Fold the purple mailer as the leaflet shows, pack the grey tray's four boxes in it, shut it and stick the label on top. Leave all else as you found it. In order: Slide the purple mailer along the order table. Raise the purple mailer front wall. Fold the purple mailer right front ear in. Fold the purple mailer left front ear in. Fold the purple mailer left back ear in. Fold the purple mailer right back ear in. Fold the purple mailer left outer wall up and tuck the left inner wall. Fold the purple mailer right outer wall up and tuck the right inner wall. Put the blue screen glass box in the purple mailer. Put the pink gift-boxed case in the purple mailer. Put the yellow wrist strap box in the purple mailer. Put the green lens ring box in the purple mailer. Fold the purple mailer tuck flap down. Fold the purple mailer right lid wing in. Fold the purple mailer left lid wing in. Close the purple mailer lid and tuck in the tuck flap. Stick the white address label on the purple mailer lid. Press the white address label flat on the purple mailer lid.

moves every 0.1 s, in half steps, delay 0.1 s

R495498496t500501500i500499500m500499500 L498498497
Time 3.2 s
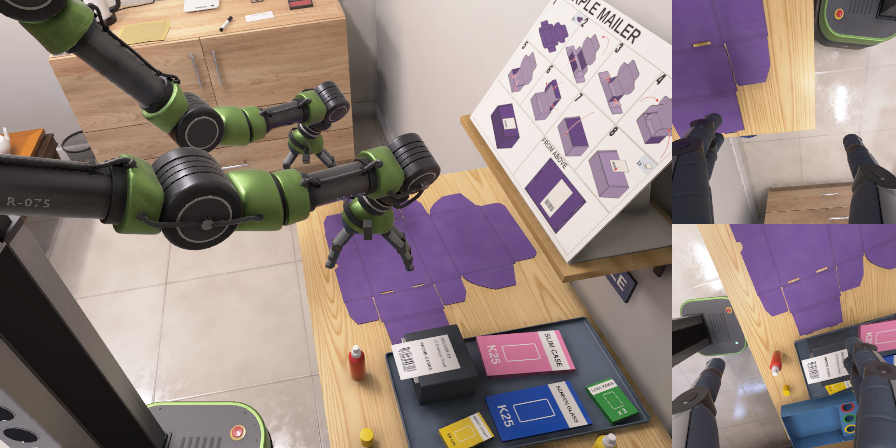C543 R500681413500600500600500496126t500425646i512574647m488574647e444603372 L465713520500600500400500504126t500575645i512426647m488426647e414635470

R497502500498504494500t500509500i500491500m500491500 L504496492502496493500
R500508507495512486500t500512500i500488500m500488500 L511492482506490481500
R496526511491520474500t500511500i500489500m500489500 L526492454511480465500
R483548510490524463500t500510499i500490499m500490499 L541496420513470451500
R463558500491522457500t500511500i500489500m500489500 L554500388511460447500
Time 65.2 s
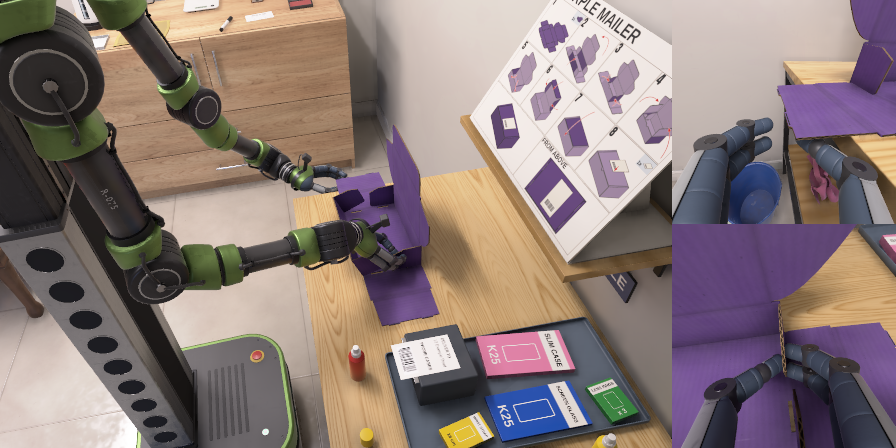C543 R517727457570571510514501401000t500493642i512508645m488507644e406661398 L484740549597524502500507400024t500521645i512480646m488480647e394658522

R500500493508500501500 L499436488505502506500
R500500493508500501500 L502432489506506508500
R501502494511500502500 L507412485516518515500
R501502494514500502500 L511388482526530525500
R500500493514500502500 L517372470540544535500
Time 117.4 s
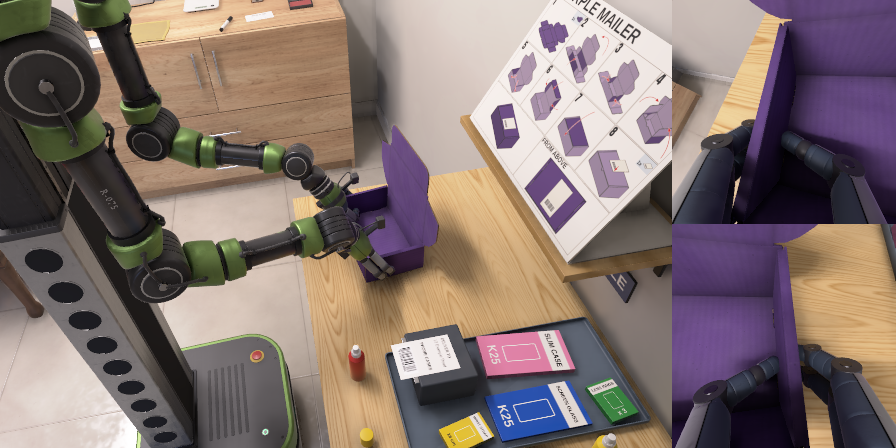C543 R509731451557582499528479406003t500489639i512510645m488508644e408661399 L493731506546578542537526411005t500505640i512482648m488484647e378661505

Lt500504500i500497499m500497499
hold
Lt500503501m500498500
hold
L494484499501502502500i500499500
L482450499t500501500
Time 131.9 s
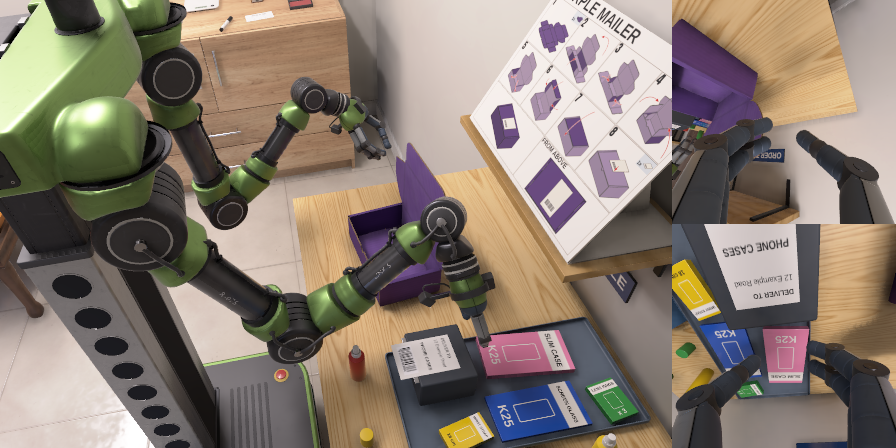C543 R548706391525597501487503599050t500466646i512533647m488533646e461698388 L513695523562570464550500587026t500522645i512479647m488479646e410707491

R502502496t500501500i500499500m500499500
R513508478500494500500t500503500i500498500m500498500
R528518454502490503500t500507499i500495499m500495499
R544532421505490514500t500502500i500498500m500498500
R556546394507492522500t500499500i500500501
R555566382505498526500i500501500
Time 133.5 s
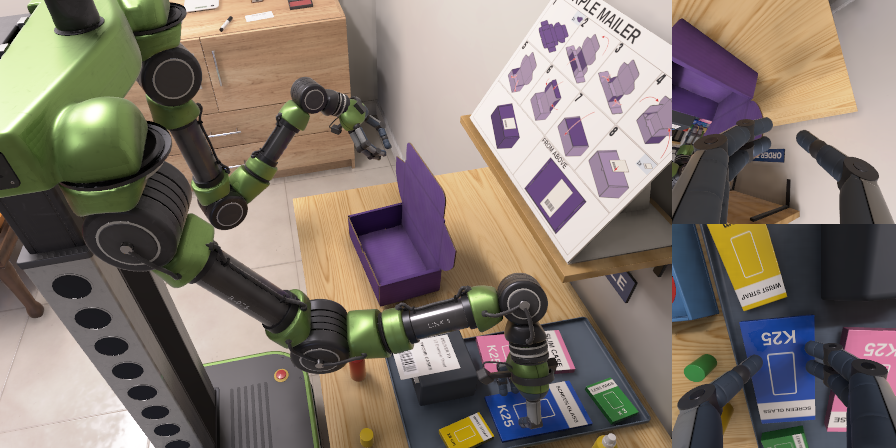C543 R563728363500600501484499599046t500468645i512531647m488531646e476690378 L513695523562570464550500587026t500522645i512479647m488479646e410707491

R496514498
R496520498
R497520500
R499516498
R498510501
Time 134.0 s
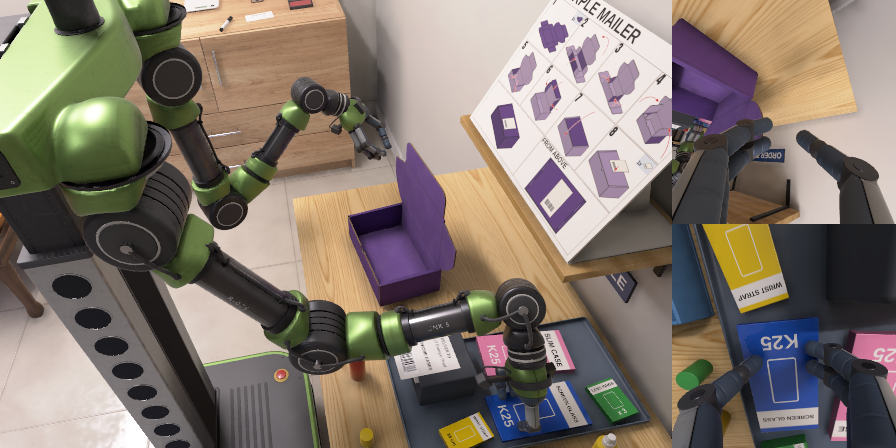C543 R563731362501600501484499599046t500468645i512531646m488531646e475691378 L513695523562570464550500587026t500522645i512479647m488479646e410707491

hold
R497510510
R496510518501500502500
R495510526
R493510528t500501500
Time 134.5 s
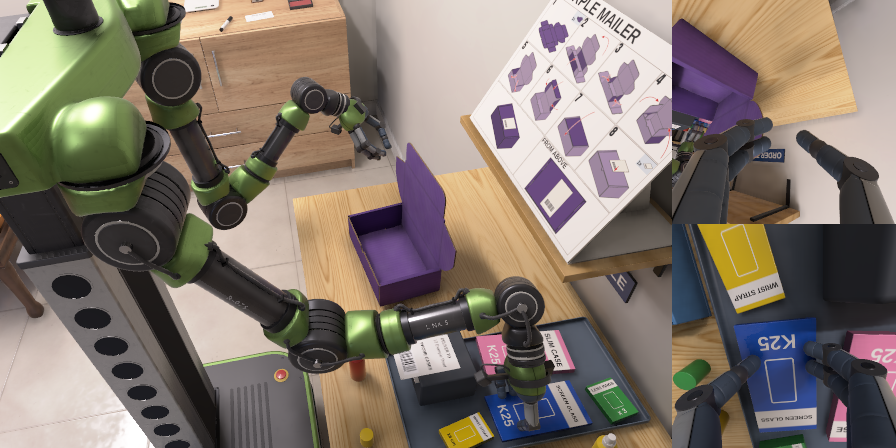C543 R563731364500600500484500599048t500465645i512529646m488531646e475691379 L513695523562570464550500587026t500522645i512479647m488479646e410707491

R494508522t500506499i500498500m500497500
R494506512t500509498i500496499m500495499
R496496505t500512498i500494499m500493499
R497486500t500509499i500496500
R501478487t500498501i500504501m500503501
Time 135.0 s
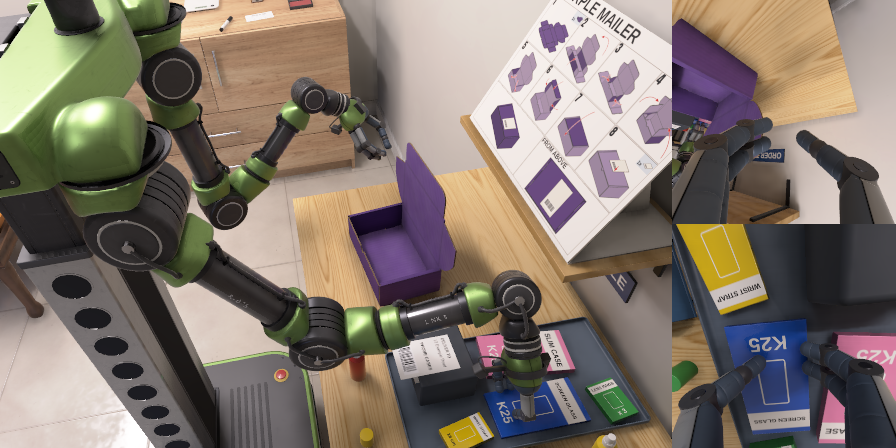C543 R562731367500600501484499599032t500475643i512524645m488525645e475691380 L513695523562570464550500587026t500522645i512479647m488479646e410707491

R502474476t500482502i500518502m500517502
R501482477t500474502i500526501m500525501
Rt500478501i500522500m500522500
hold
hold
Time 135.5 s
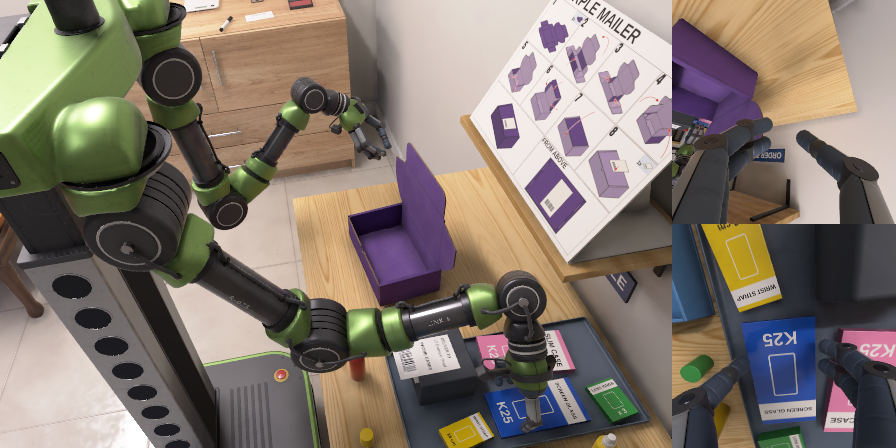C543 R563727364500600501484499599082t500450646i512549647m488549647e476690379 L513695523562570464550500587026t500522645i512479647m488479646e410707491

hold
R500508500t500496500i500504500m500504500
R500518500
R500526500
R500526500
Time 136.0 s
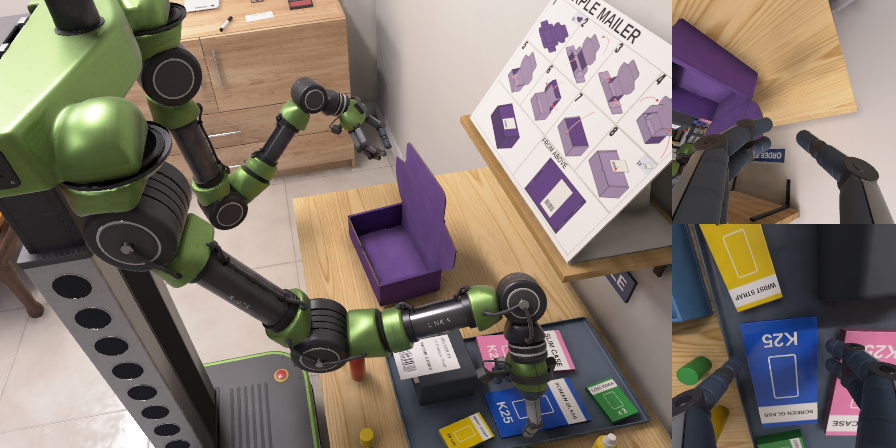C543 R563730364500600501484499599091t500445646i512553647m488554646e475690379 L513695523562570464550500587026t500522645i512479647m488479646e410707491

R498520504
R496514505
R498508504
R498506501
R499504498500498500500
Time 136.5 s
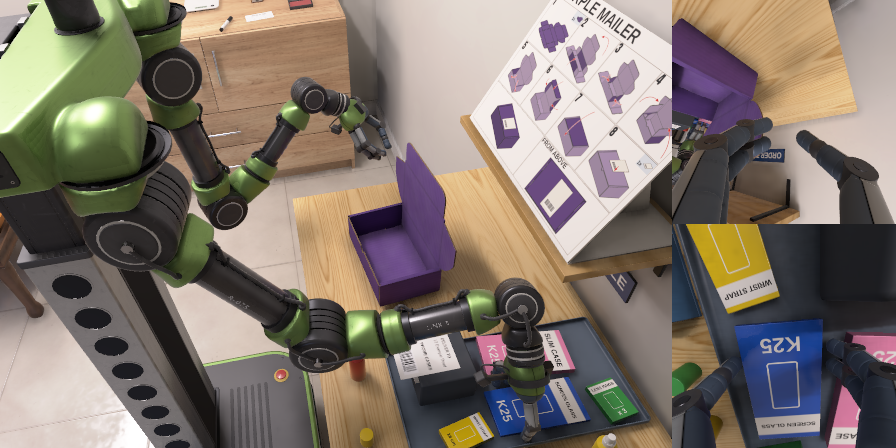C543 R563733364500600501484499599092t500444646i512554647m488554646e475691379 L513695523562570464550500587026t500522645i512479647m488479646e410707491

hold
Rt500504500i500496500m500495500
Ri500495500
Rt500505500
Rt500505500i500494500m500494500
R497504500t500505500i500494500m500494500
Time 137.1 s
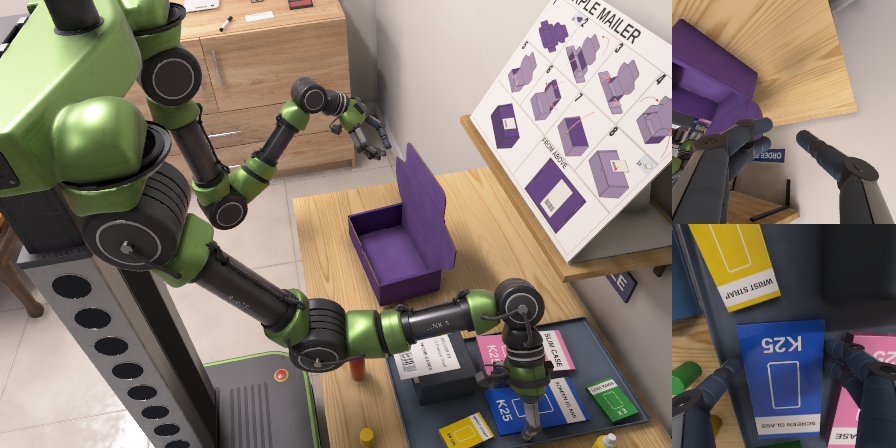C543 R563733364500600501484499599086t500447645i512551646m488550646e475691379 L513695523562570464550500587026t500522645i512479647m488479646e410707491

Rt500501500i500499500m500499500
Rt500505501i500496501m500497501
Rt500510501i500493501m500494501
Rt500513500i500490500m500491500
Ri500490500m500491500
Rt500513500i500490500m500490500
Ri500489500m500490500
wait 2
R497498500
R497488500
R497474500
R498454497499496498500
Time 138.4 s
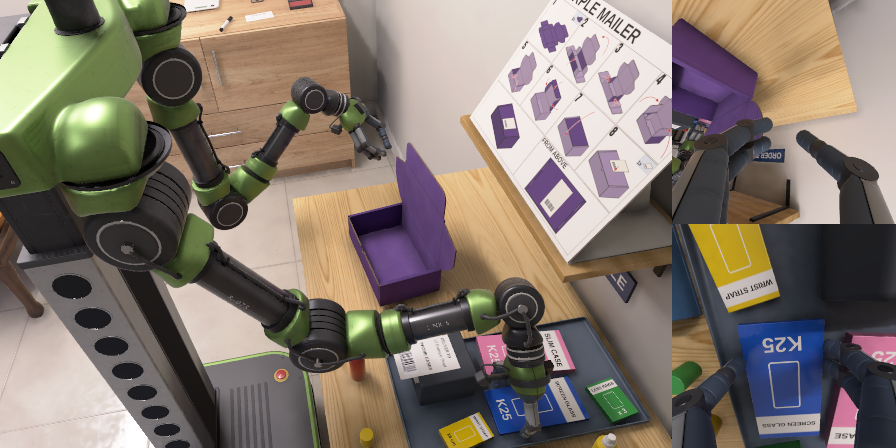C543 R563731364500600501483499599082t500450645i512549646m488548646e475691379 L513695523562570464550500587026t500522645i512479647m488479646e410707491

R492422493497476490500
R481392491494450482500
R454384509494432482500
R426394535493426488500
R399422562494428495500
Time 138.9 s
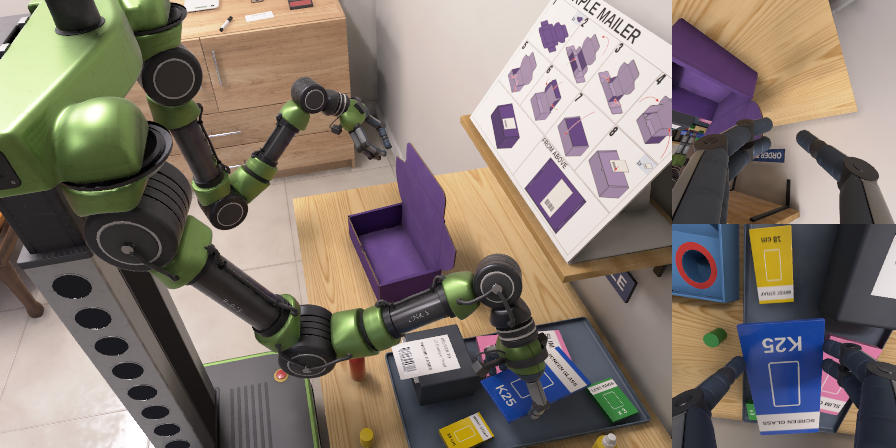C543 R557711366509600499451505587082t500450645i512549646m488548646e466696379 L513695523562570464550500587026t500522645i512479647m488479646e410707491

R386448579494430499500
R382470589495436504500
R382482597495438506500
R387490603495442506500
R393496611498442507500
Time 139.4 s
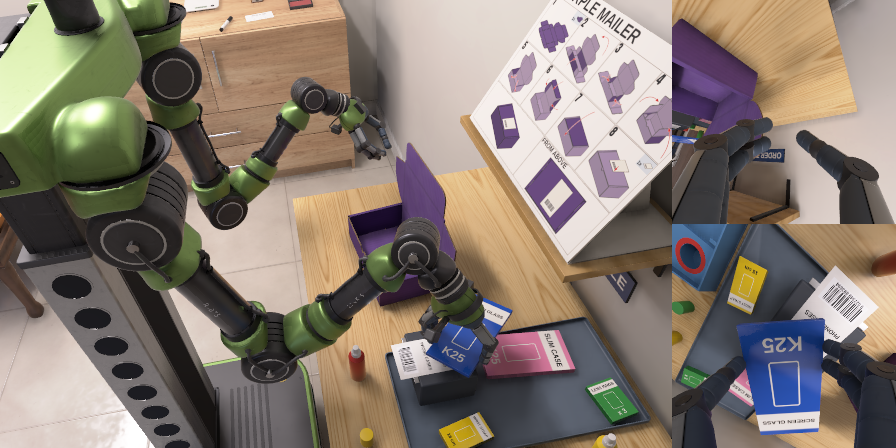C543 R533703384509600499416508554082t500450645i512549646m488548646e447703382 L513695523562570464550500587026t500522645i512479647m488479646e410707491

R408500622498444507500
R424502633500444507500
R446504642500448507500
R460506648500450507500
R475510652500454507500
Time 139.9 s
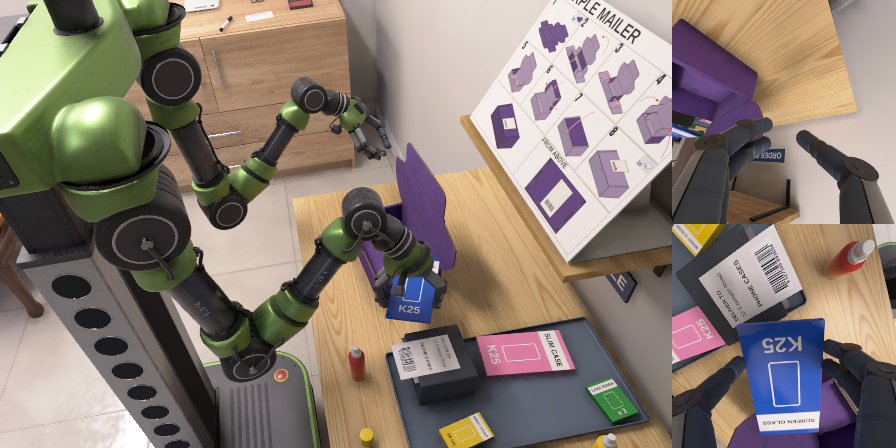C543 R517704413505600500401505516082t500450645i512549646m488548646e439705386 L513695523562570464550500587026t500522645i512479647m488479646e410707491

R485512655502454506500
R495518655502454506500
R500524649500454507500
R505530625500460507500
R507530594501468504500
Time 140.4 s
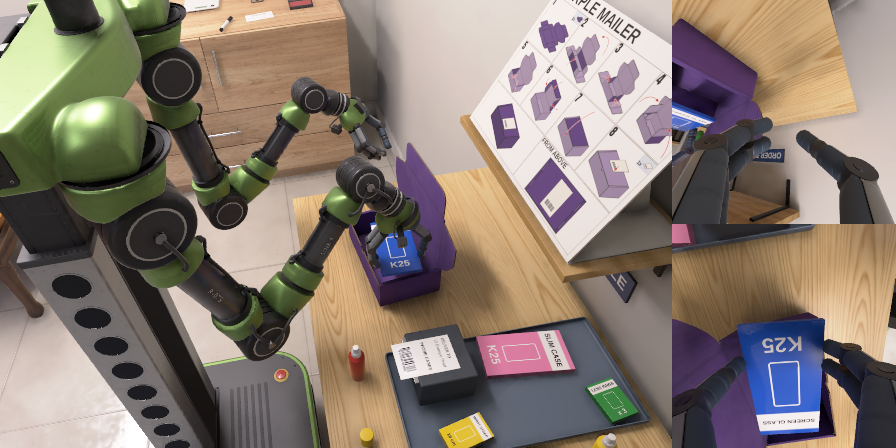C543 R516708444500600499402500482082t500450645i512549646m488548646e445702397 L513695523562570464550500587026t500522645i512479647m488479646e410707491

R506522555501480502500
R501512524
hold
hold
hold
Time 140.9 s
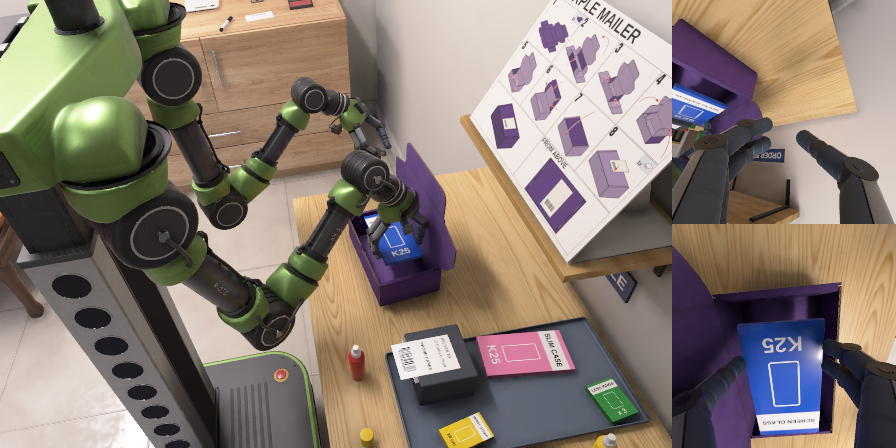C543 R517711451500600499404499473082t500450645i512549646m488548646e446701399 L513695523562570464550500587026t500522645i512479647m488479646e410707491

R503518500
R507542502
R506574501
R504596499
R500594497
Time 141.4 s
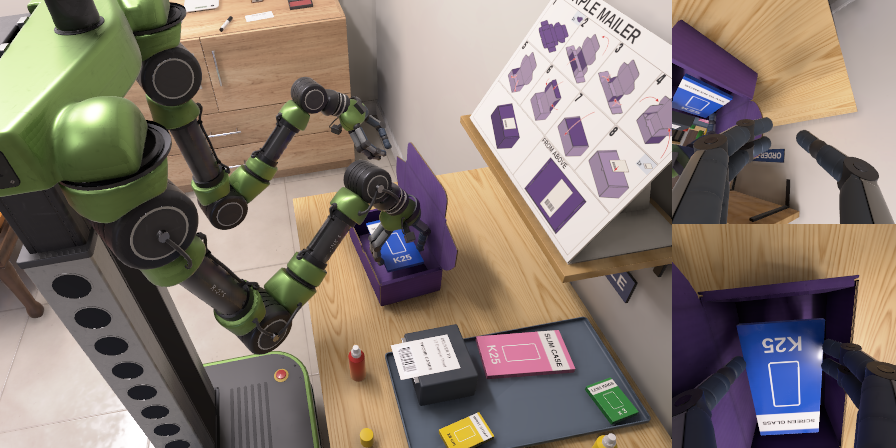C543 R518721452499600499404499473082t500450645i512549646m488548646e443703396 L513695523562570464550500587026t500522645i512479647m488479646e410707491

R499576498
R499550498
R499530498t500509500i500492500m500493500
R499514498t500503500i500497500m500498500
Rt500499500i500501500m500501500
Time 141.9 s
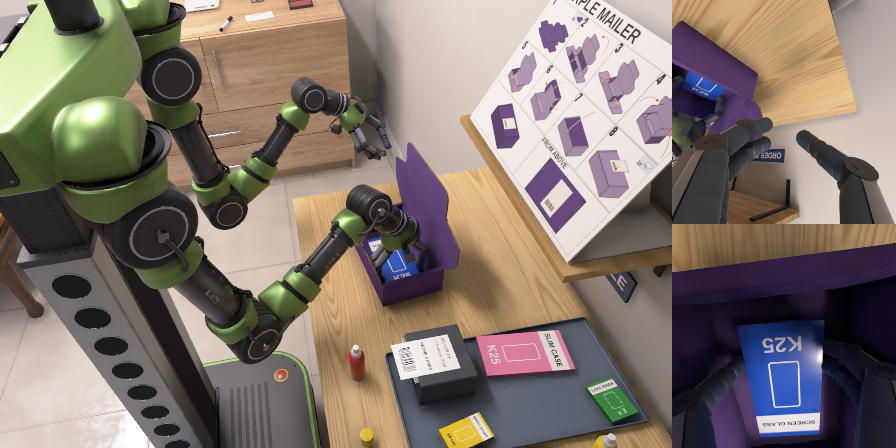C543 R518733452499600500404499473082t500449645i512549646m488549646e440704393 L513695523562570464550500587026t500522645i512479647m488479646e410707491

Rt500498500i500502500m500502500
Rt500497500i500503500m500504500
Ri500503500
Rt500498500i500503500
Ri500503500m500502500
Rt500498500i500504500m500502500
hold
Ri500504500m500502500
Ri500504500m500502500
Ri500504500
Ri500504500
R499498498i500504500
R499490498
R499476498i500505499
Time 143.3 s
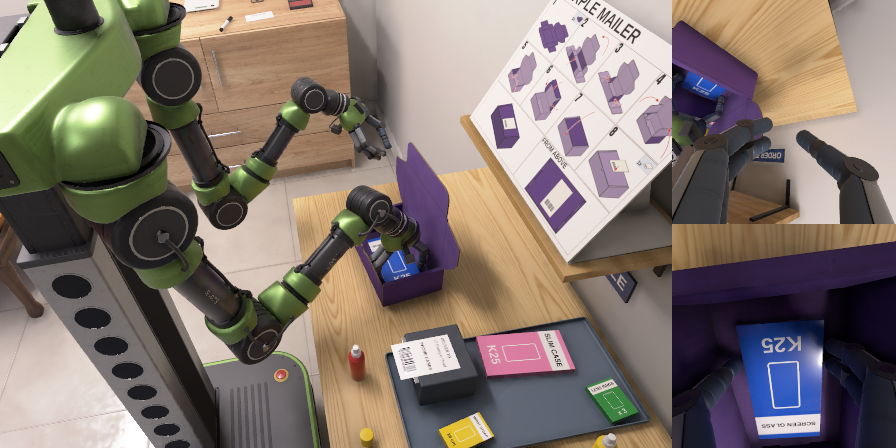C543 R518733452499600500404499473090t500445646i512553647m488553647e440704393 L513695523562570464550500587026t500522645i512479647m488479646e410707491

R497442500t500499499i500504499
R496408498
R493384498t500504500i500497500m500496500
R488382491500504500500t500508501i500493501m500493501
R491406464505528496500t500501500i500498500m500499500
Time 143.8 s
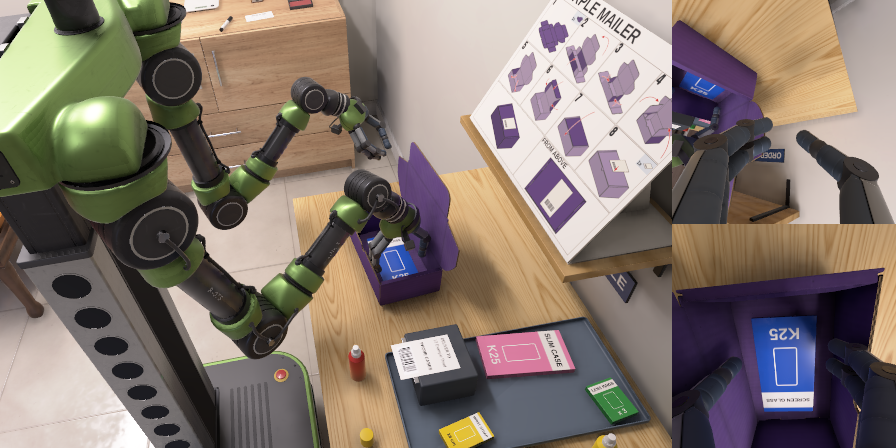C543 R517717452500600500404500473090t500446645i512554646m488552646e444702397 L513695523562570464550500587026t500522645i512479647m488479646e410707491

R496438434511554492500t500497500i500501500m500503500
R513472403514572489500
R531494387516580488500t500496500i500503500m500504500
R556510380513580488500m500503500
R577520381513580488500t500497500i500503500m500503500
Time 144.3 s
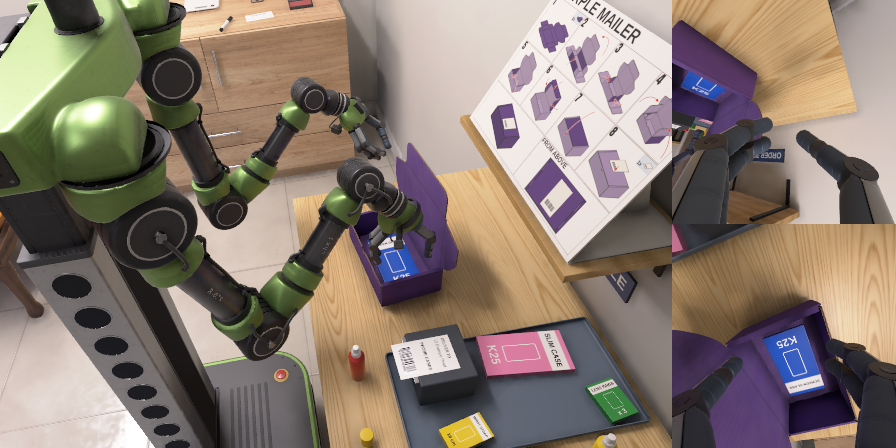C543 R520707435508599508402506517092t500445645i512554647m488554647e442704392 L513695523562570464550500587026t500522645i512479647m488479646e410707491

R594530388511578487500i500502500
R605536396509574488500i500502500m500502500
R613542404507572490500
R619544412507570490500
R624546422506570491500
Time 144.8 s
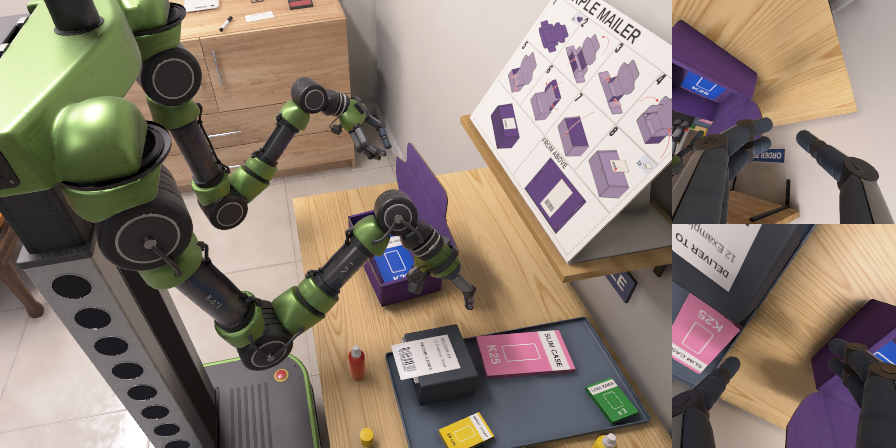C543 R542714412520598508427510568097t500442645i512557647m488557647e450702389 L513695523562570464550500587026t500522645i512479647m488479646e410707491

R629546430504568492500
R635544438505568496500
R637540444507568502500
R630530451510562510500
R616518459512554516500
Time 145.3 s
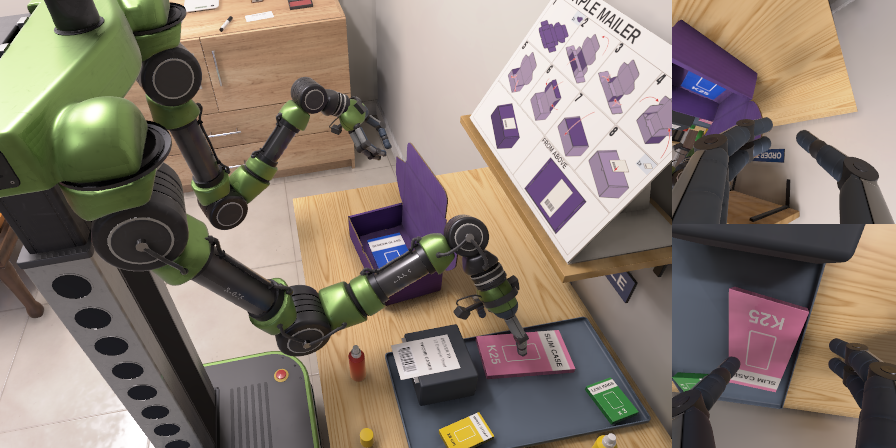C543 R571724398524597501471507595097t500442645i512557647m488557647e475689392 L513695523562570464550500587026t500522645i512479647m488479646e410707491

R588508468510540517500
R558504477508528514500
R528502487506516508500
hold
hold
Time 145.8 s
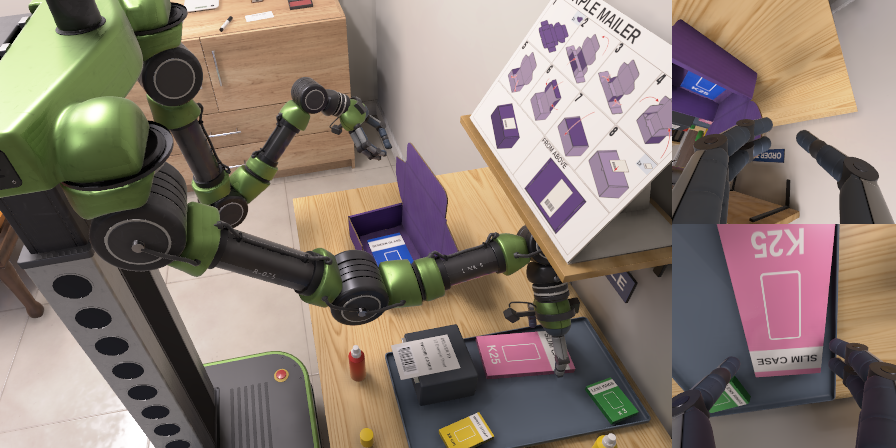C543 R587727392514599502495499600097t500442645i512557647m488557647e493673392 L513695523562570464550500587026t500522645i512479647m488479646e410707491

R498496501500500500500
R498498501
hold
hold
R496502501
